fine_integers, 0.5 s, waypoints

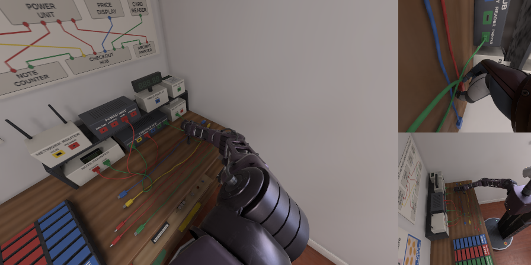R 551 -539 11, 8 -70 -71, 99 11 1, 14, tips 12 21 104, 12 59 105, 5 36 62, -8 34 55, -18 34 49. Base. Head -52 45. Camera 101 -67 622, 44 -56 -71, -79 -61 0
55123,-53925,1106,16458,18423,-6736,1366,1240,2137,10443,1240,5904,10549,500,3620,6202,-834,3427,5506,-1842,3388,4907,0,0,0,-9084,7844

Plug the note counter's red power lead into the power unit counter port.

55114,-53942,1019,16453,18440,-6766,267,1295,2912,10451,1331,4887,10578,486,3647,6196,-837,3453,5499,-1742,3288,5008,-13,-9,-4,-9062,7845
